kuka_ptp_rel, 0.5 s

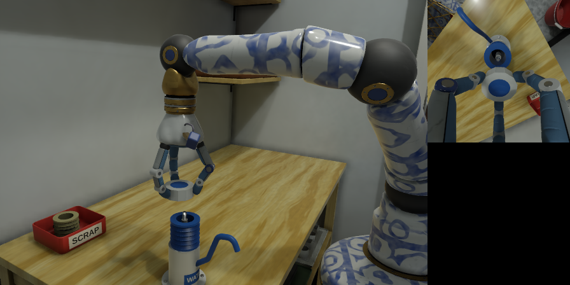R joints 119 -44 105 78 42 88 -14, 530 163 192, 0 0 -100, 100 8 0, 52, tips 0 -33 146, 30 17 146, -29 17 146. Torso joints 389. Base. Camera 320 719 428, 24 -94 -24, -97 -26 3

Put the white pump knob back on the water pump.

PTP_REL {A1 -5.92, A2 0.26, A3 -1.07, A4 4.08, A5 0.11, A6 -2.25, A7 2.42}
GRIP(36.3)
